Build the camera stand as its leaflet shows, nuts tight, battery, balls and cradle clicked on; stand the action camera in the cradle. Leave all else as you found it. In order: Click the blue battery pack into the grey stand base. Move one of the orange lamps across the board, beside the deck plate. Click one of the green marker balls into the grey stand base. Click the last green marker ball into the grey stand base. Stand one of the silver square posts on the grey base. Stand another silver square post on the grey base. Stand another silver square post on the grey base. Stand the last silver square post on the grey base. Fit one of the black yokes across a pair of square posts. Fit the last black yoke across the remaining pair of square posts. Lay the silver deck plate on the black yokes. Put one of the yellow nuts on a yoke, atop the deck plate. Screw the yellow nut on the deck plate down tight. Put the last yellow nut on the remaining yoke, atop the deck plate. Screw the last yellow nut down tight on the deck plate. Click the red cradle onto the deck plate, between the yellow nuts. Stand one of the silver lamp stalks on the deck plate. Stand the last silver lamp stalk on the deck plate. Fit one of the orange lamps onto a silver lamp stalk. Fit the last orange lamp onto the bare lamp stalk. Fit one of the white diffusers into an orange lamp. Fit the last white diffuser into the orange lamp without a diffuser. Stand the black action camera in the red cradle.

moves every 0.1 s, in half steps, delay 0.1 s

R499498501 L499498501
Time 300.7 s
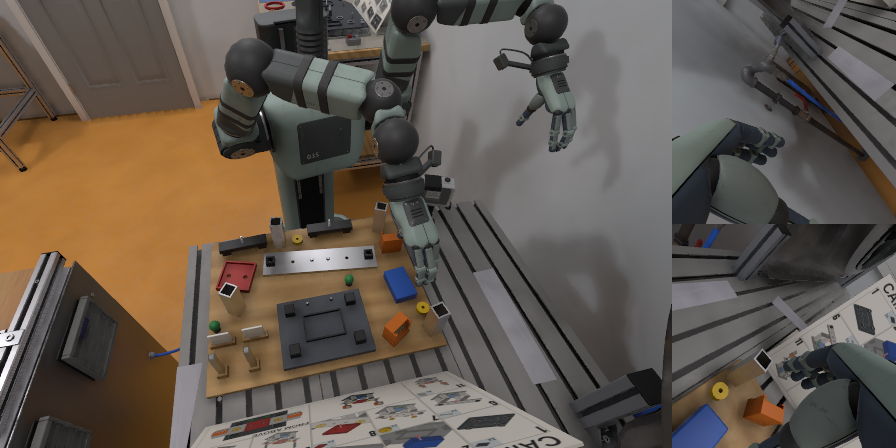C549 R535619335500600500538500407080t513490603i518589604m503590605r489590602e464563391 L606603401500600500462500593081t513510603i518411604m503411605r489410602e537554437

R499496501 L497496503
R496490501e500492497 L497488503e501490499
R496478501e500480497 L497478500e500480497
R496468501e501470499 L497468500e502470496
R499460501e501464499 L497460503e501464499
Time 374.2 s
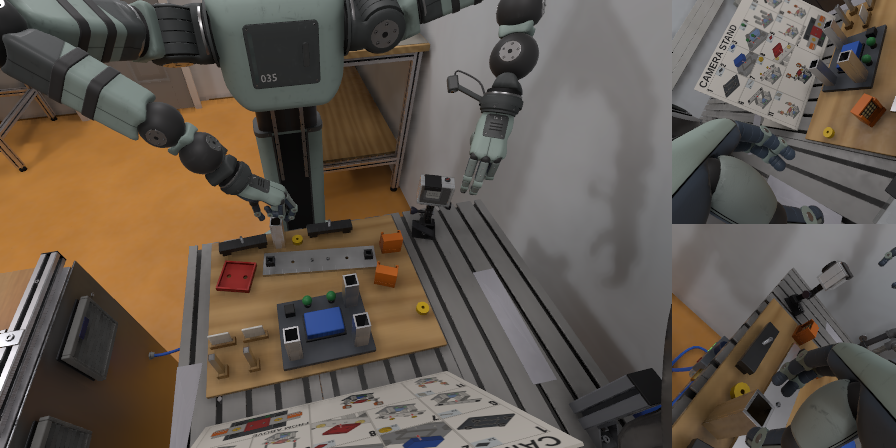C549 R467631367500600499600500507040t513513604i520566605m505565605r492534556e387538365 L561603365500600500531500595044t512489604i520432605m505432605r492466556e591537452

R498508502
R497518503502500500500
R498528502
R498530502t500502500i500498500m500499500
R498524502t500505500i500495500m500495500
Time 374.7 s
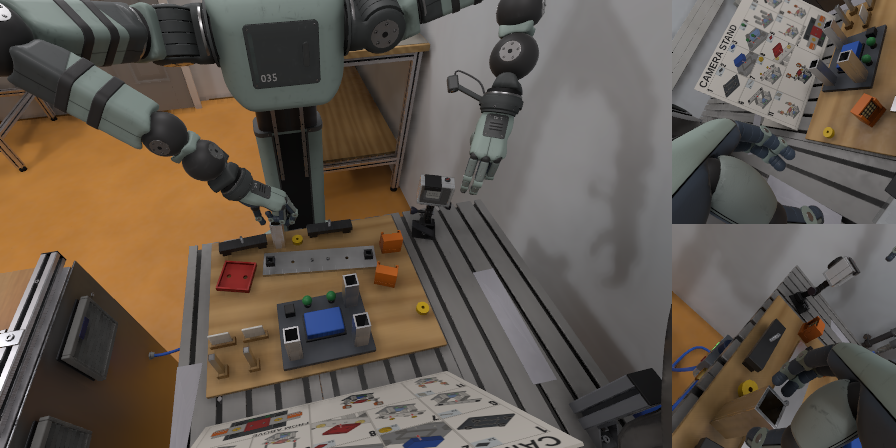C549 R467636368500600500600500507039t513513604i520566605m505565605r492534556e389542363 L561603365500600500531500595044t512489604i520432605m505432605r492466556e591537452

R500516502500498500500t500509500i500492500m500492500
R500508502t500511500i500490500m500490500
Rt500503500i500499500m500499500
Rt501508498i499496499m500497499r500500498
Rt501515496i499494498m500494498
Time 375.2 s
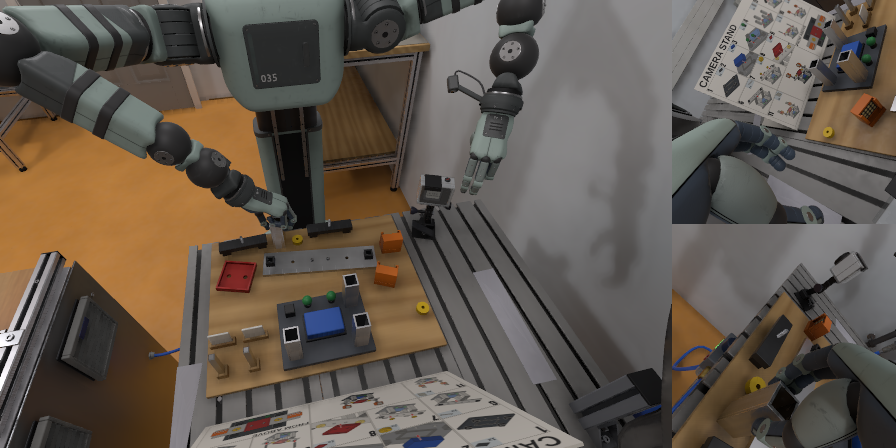C549 R467639368500600500600500508023t513522604i520558605m505558605r492534555e390544362 L561603365500600500531500595044t512489604i520432605m505432605r492466556e591537452

Rt502518495i499491498m499491497r500500497
Rt501516495
Rt501517495i499489498m499490497r500500498
Rr500500498
Rr500500498
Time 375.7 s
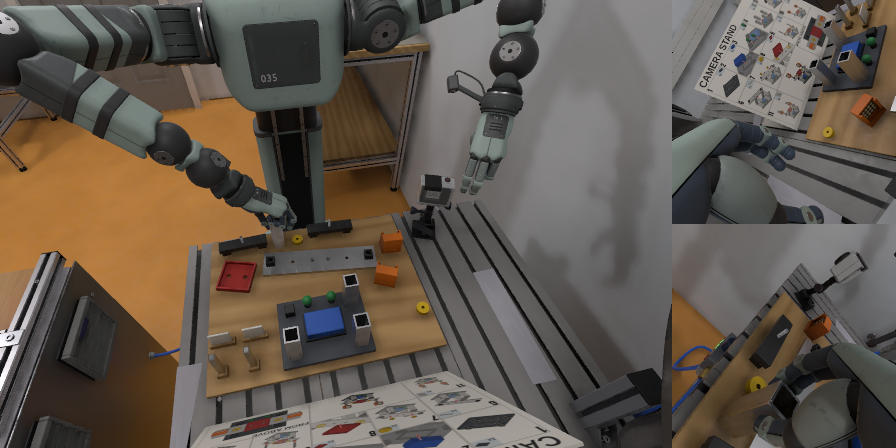C549 R467639368500600500600500508021t513523604i520557606m505556605r492534551e390544362 L561603365500600500531500595044t512489604i520432605m505432605r492466556e591537452

hold
R498500502t501518494r500500498
R498496502
R498484502
R499466496r500501498
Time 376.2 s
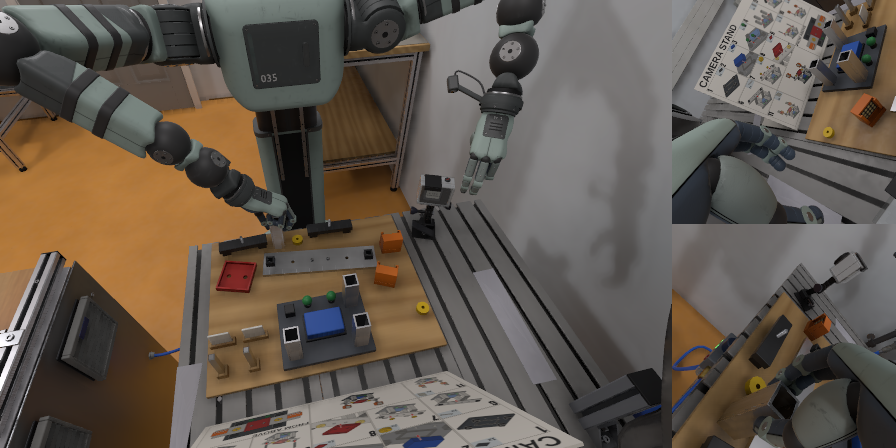C549 R467637368500600500600500508021t512523604i520556606m505556605r492534549e389542363 L561603365500600500531500595044t512489604i520432605m505432605r492466556e591537452

R506452473500498500500
R514446444500496500500
R521460414500492500500
R525478395500490500500r500501499
R526490389500488500500e546514477
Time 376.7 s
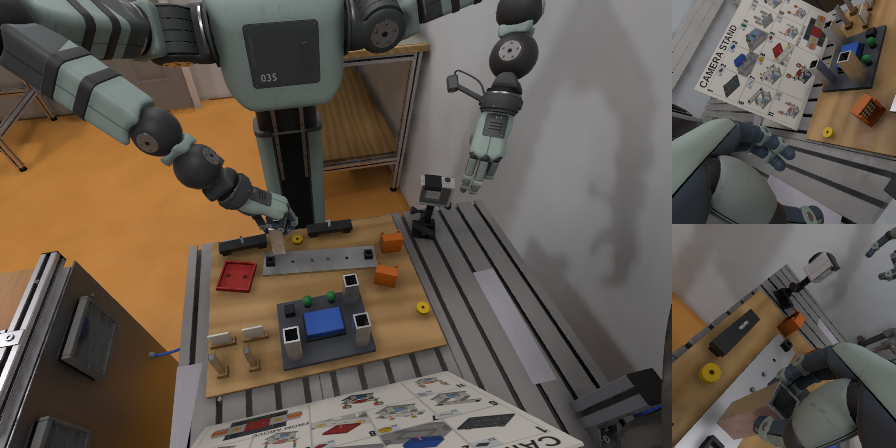C549 R471627350500600500599500513021t512523604i520556606m505557605r492535547e394536363 L561603365500600500531500595044t512489604i520432605m505432605r492466556e591537452

R524496391500488500500
R522502400498490500500 L497498503
R518504416498494500500
R512510443
R507514469498498500500
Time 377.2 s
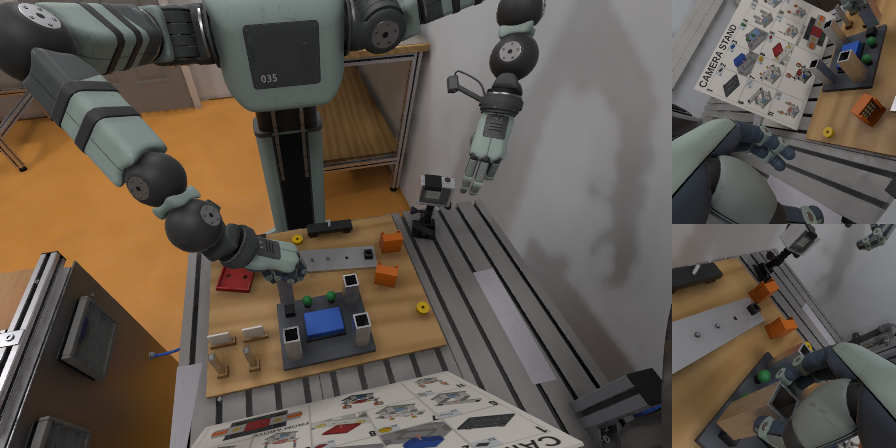C549 R477628324499600500598501521021t512523604i520556606m505557605r492536547e407542357 L561603365500600500531500595044t512489604i520432605m505432605r492466556e591537452

R501510488
hold
hold
hold
R496500499500502498500
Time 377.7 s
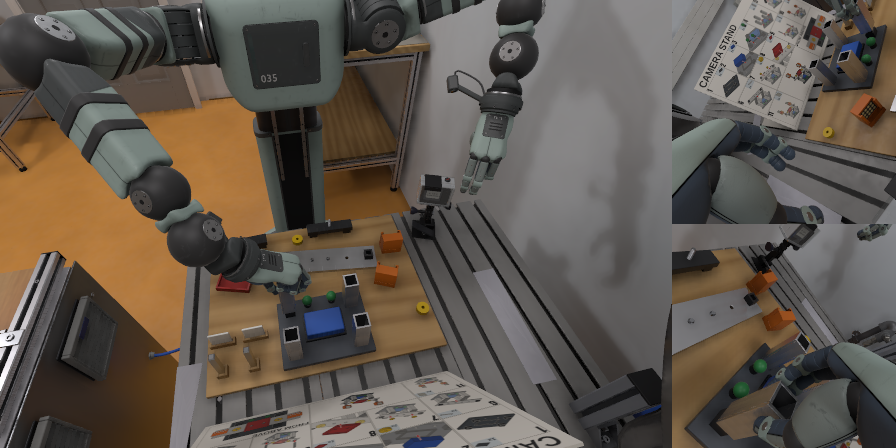C549 R477629323499600499598501522021t512523604i520556606m505557605r492536547e409544357 L561603365500600500531500595044t512489604i520432605m505432605r492466556e591537452

R496506499503502497500
R496510501
R496510501502500498500
R498510502
R498508502
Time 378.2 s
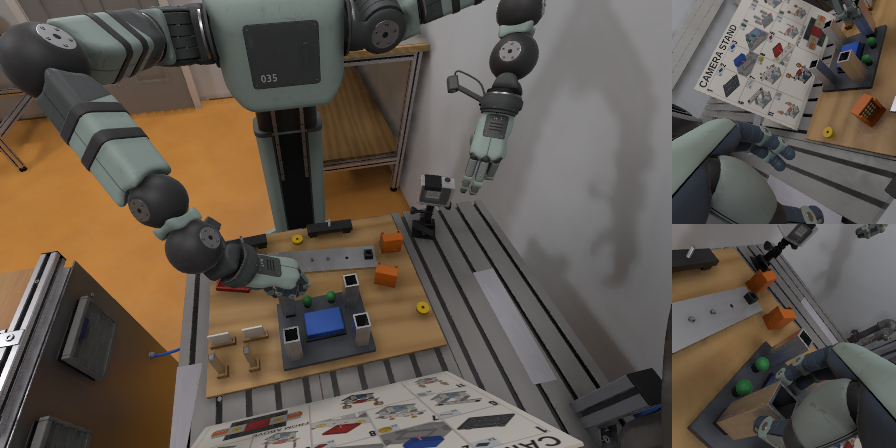C549 R477632323501600501598499521021t512523604i520556606m505557605r492536547e408546356 L561603365500600500531500595044t512489604i520432605m505432605r492466556e591537452

R498508502
R498510502
R498510502
R498510502
R498510502
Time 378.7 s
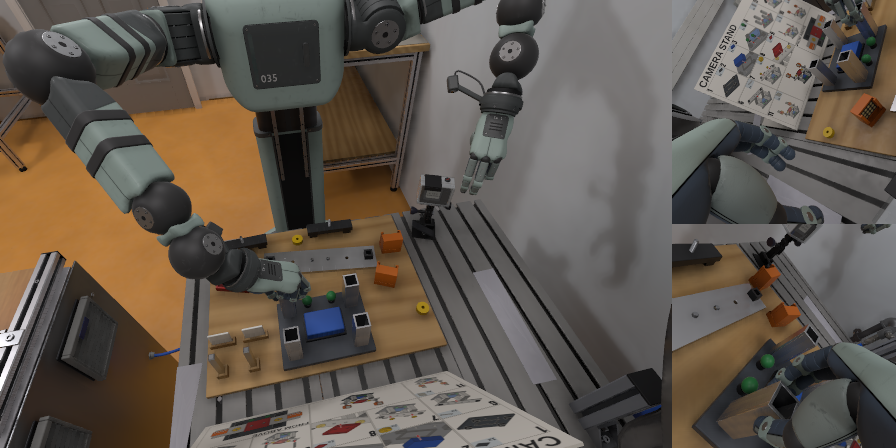C549 R477635323501600501598499521021t512523604i520556606m505557605r492536547e409548356 L561603365500600500531500595044t512489604i520432605m505432605r492466556e591537452

R497510503
R497508503
R498508502
R498498502
hold
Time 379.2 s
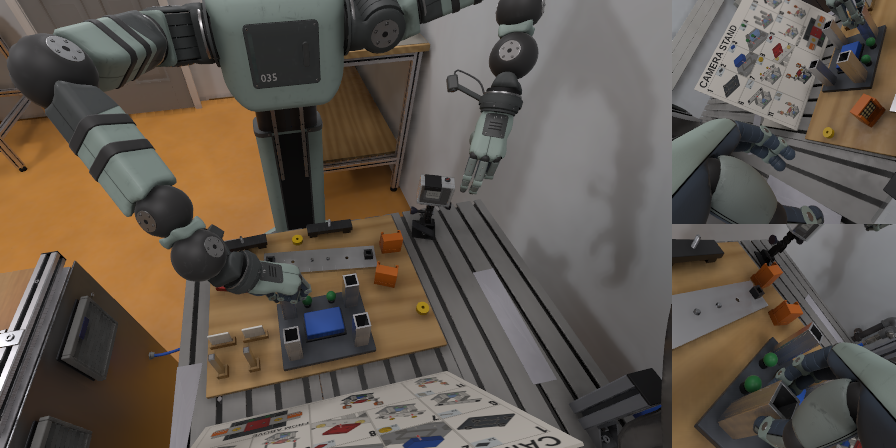C549 R477636323501600501598499521021t512523604i520556606m505556605r492536547e409549355 L561603365500600500531500595044t512489604i520432605m505432605r492466556e591537452

hold
hold
hold
hold
Rt501511497i499494498m500495498
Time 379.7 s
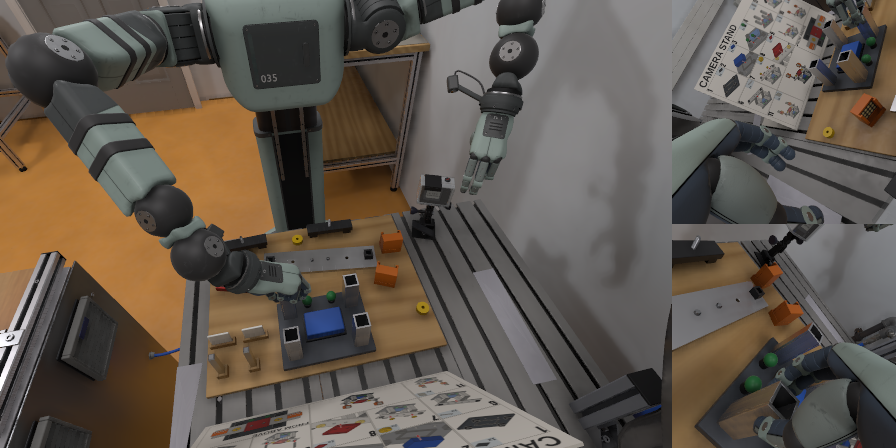C549 R477636323501600501598499521021t512523604i520556606m505556605r492536547e409549355 L561603365500600500531500595044t512489604i520432605m505432605r492466556e591537452

Rt500502500i500499500m500499500
Rt500499500i500501500m500501500
hold
Rt500500499i500501500m500501500
Rt500499500i500501500m500501500
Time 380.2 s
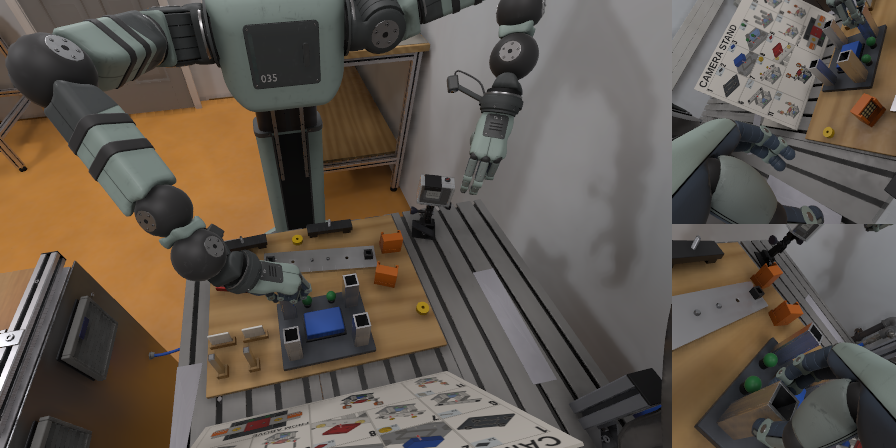C549 R477636323501600501598499521024t512521604i520558606m505558605r492536547e409549355 L561603365500600500531500595044t512489604i520432605m505432605r492466556e591537452

Rt500498500i500502500m500502500
hold
R497490503t500497500i500503500m500503500r500499502
R495468505500498500500t500496500i500505500m500504500r500499504
R484450519500486500500i500504500r500499504
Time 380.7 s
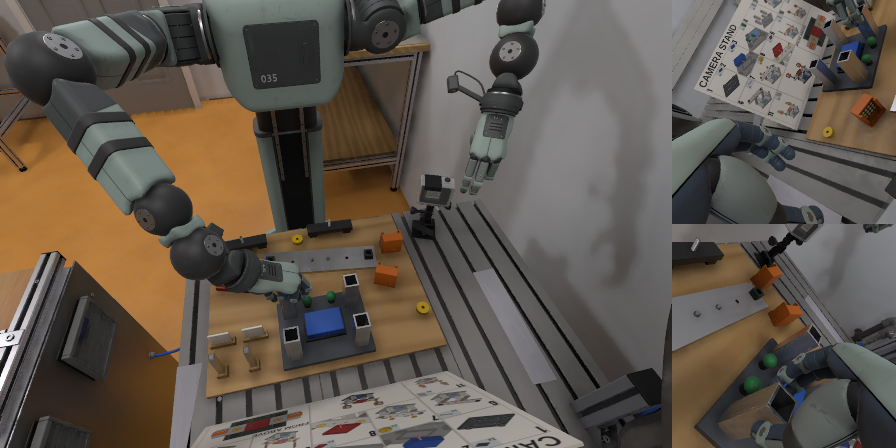C549 R477633323501600501598499522031t512518604i520562606m505562605r492535548e409547356 L561603365500600500531500595044t512489604i520432605m505432605r492466556e591537452

R463450547500458500500r500499505
R451460567498436500500t501498501m500501500r500499505
R448476569498426500500t501497501i500502500m500502500
R451490567500422500500t500497500
R453496564500422500500r500500501
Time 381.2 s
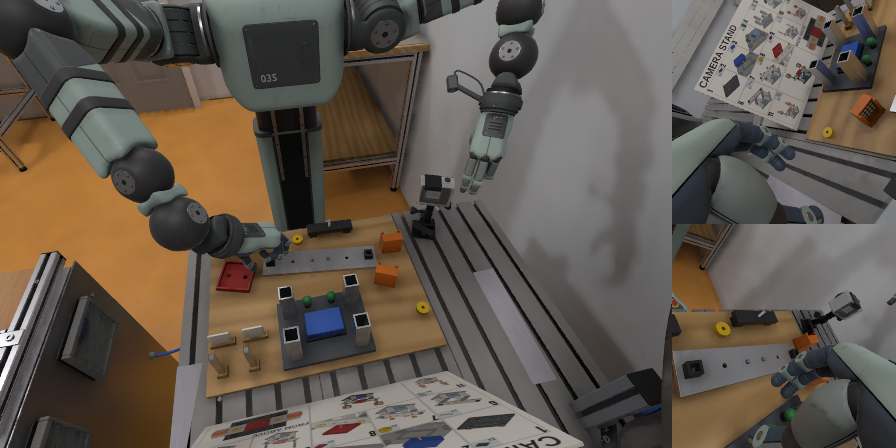C549 R465624339501600500571499571039t513514605i520565606m505565605r492534555e409534360 L561603365500600500531500595044t512489604i520432605m505432605r492466556e591537452

R454500560500422502500
R454502562500422502500
R453506564500422500500e565464520
R451514567500422500500e572468526
R451530565500428500500e584478526
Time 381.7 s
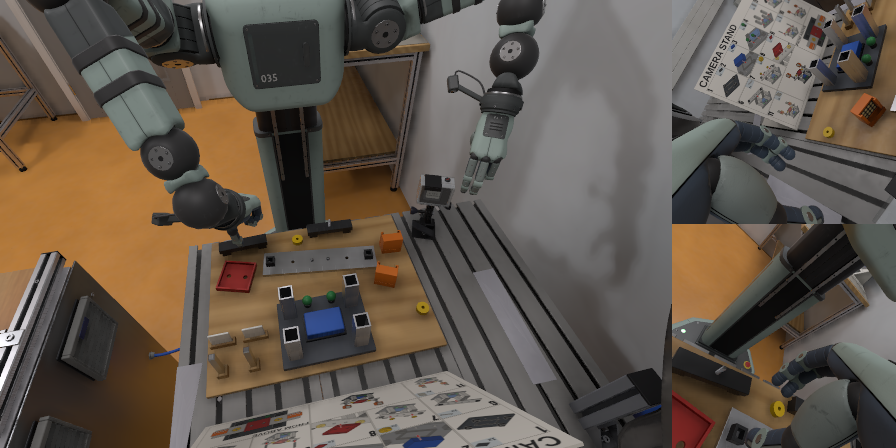C549 R453626356500600500505500600040t512513604i520566606m505565605r492534555e425523366 L561603365500600500531500595044t512489604i520432605m505432605r492466556e591537452

R458552554500444500500e588502517
R469564538500462500500
R484556519500482500500
R493538505
R498516502
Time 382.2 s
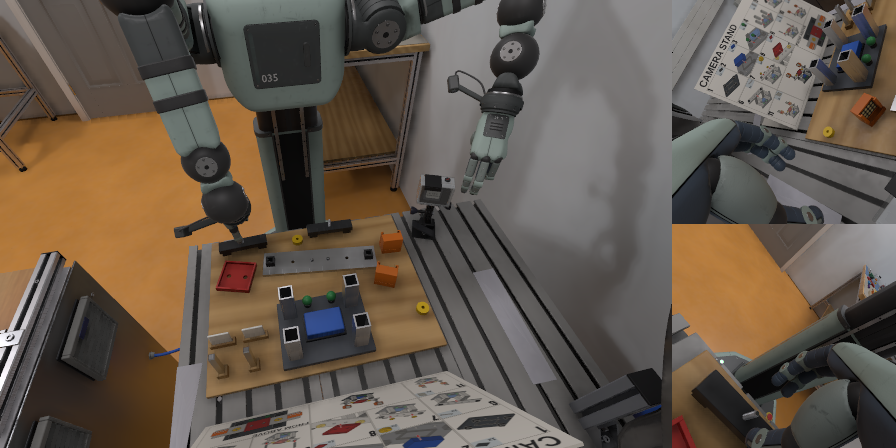C549 R446640364500600500474500597040t512513604i520566606m505565605r492534555e440528367 L561603365500600500531500595044t512489604i520432605m505432605r492466556e591537452

hold
hold
hold
R500510500
R500524498500498500500
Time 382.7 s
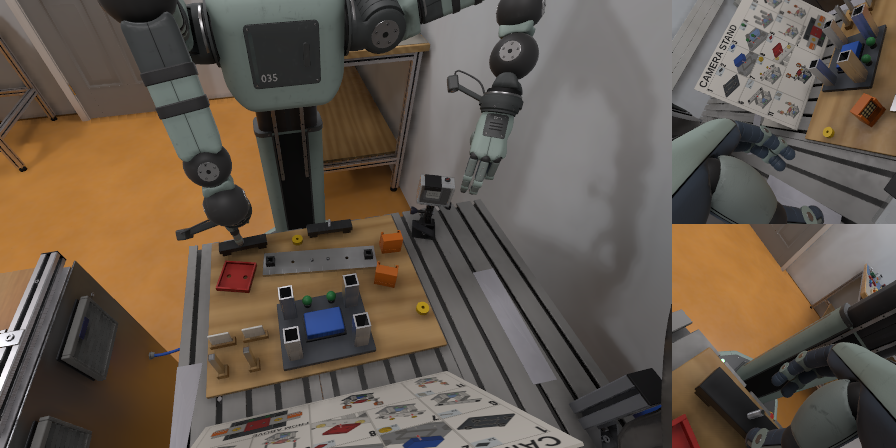C549 R447641364500600499474501597040t512513604i520566606m505565605r492534555e440529366 L561603365500600500531500595044t512489604i520432605m505432605r492466556e591537452

R500534500
R500536500t500502500i500497500m500498500
R498528502t500506500i500494500m500495500
R498518502498500498500t500509500i500491500m500491500
R498510502t500511500m500490500
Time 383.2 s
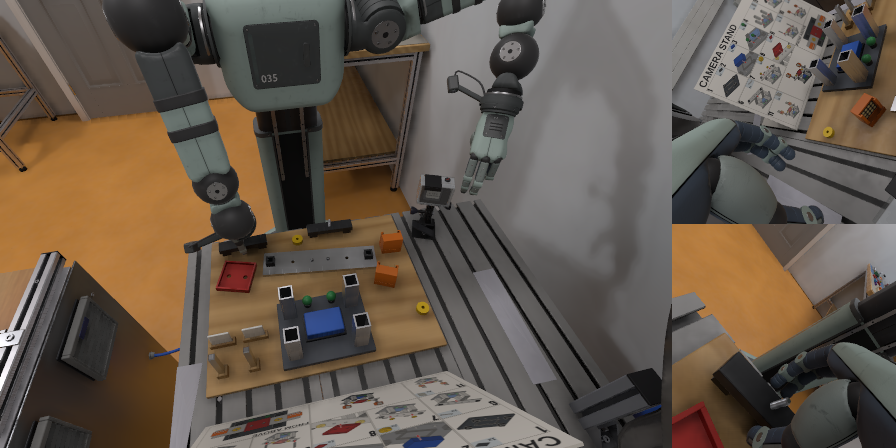C549 R447649364501600499474501596027t512519604i520559606m505559605r492534555e442535364 L561603365500600500531500595044t512489604i520432605m505432605r492466556e591537452

Rt500504500i500493500m500495500
Rt500499500i500497500
Rt501506498i499495498m500497498r500500499
R498496502t502515496i499493498m500493497r500500498
R498482502t502521494i499491497m500491497r500500497
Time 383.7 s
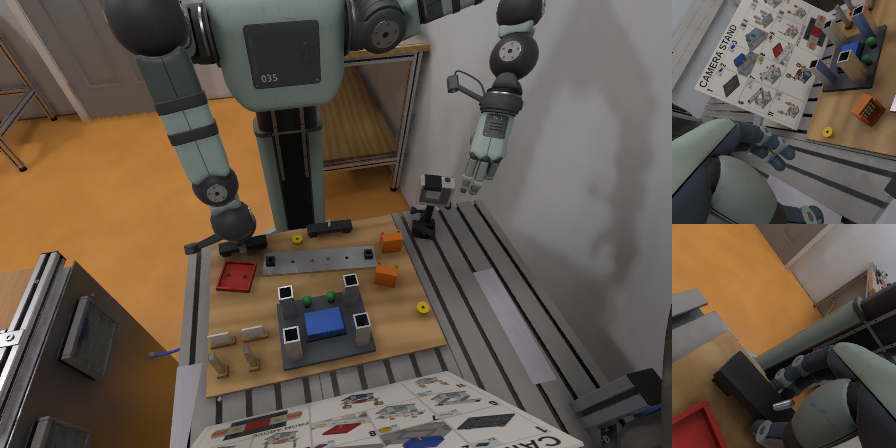C549 R447649364501600499474501596022t512521604i520555605m505556605r492534554e442535363 L561603365500600500531500595044t512489604i520432605m505432605r492466556e591537452

R498462502m500492497
R500434502i499490497m500491497r500500498
R503412497500504500500t502519494m500490496r500500498
R516406475500524500500r500500498
R531414451502548500500
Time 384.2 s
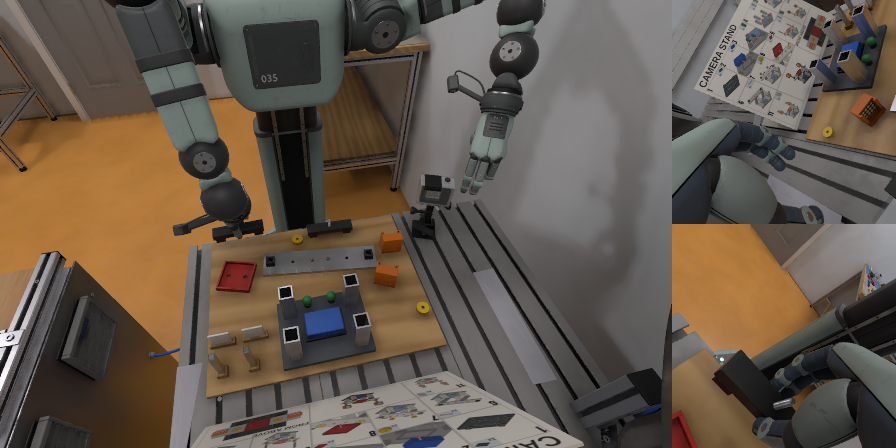C549 R449630361501600499481501598021t512522604i521555605m506556605r492534551e436522369 L561603366500600500531500595044t512489604i520432605m505432605r492466556e591537452

R541440433502564500500i498490497r500500498
R545468424500572500500
R545486426500574500500
R546494430500576498500r500501498
R545496432498576498500
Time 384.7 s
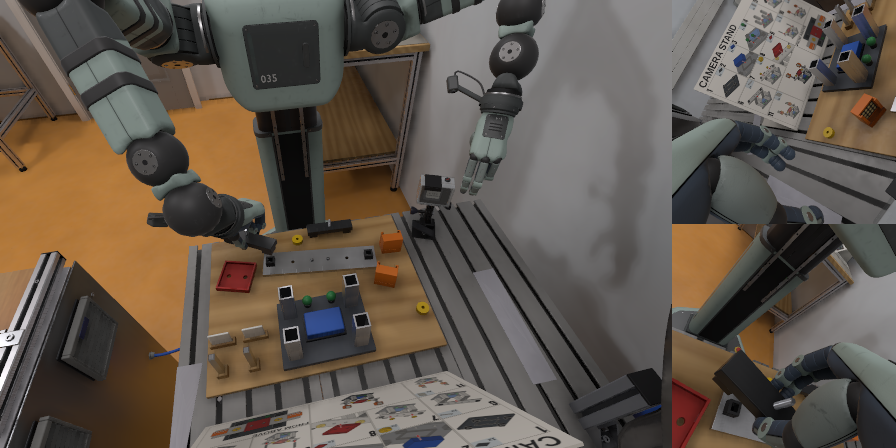C549 R461621342500600500546500589021t512522604i520555605m506555605r492534549e417529362 L561603365500600500531500595044t512489604i520432605m505432605r492466556e591537452

R543496432498576500500
R546498428500576500500
R549500425500574500500r500501499
R549502425498566500500
R546506430498554500500
